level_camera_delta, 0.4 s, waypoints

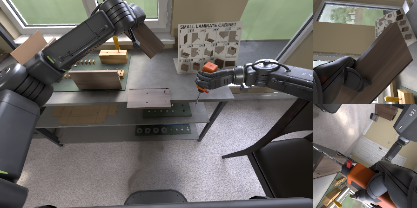R 175 358 410, -58 33 74, -76 9 -64, 25, tips 13 11 105, 17 55 106, 4 43 100, -11 41 96, -23 48 90. L -89 226 567, -35 66 67, -67 32 -67, 9, tips 15 -30 104, 18 -52 106, 2 -52 105, -10 -53 102, -24 -54 92. Base. Head -2 52. Camera 1344, 0 79 61, 100 0 0

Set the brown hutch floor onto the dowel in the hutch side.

R499500501500500500485t497523498i500484496m500489493r502492495l503493497 L499500501500500500491t507455464i498531483m502515492r500500500l500500500 B463479501 E499500
